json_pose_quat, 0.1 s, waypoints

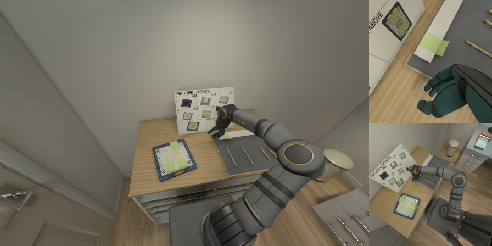R 496 -106 99, 29 61 -74, -15 -73 -66, 19, tips 13 23 104, 17 56 105, 3 55 105. Base. Camera 21 144 660, 73 -13 -68, -17 -99 0
{"arm": {"position": [0.496, -0.106, 0.099], "rotation": [0.343, -0.924, 0.125, -0.111], "gripper": 0.019, "thumb": [0.013, 0.023, 0.104], "index": [0.017, 0.056, 0.105], "middle": [0.003, 0.055, 0.105]}, "base": [0.000, 0.000, 0.000]}

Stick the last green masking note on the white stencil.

{"arm": {"position": [0.485, -0.165, 0.089], "rotation": [0.322, -0.858, 0.360, -0.175], "thumb": [0.013, 0.024, 0.104], "index": [0.017, 0.055, 0.105], "middle": [0.003, 0.054, 0.106]}}
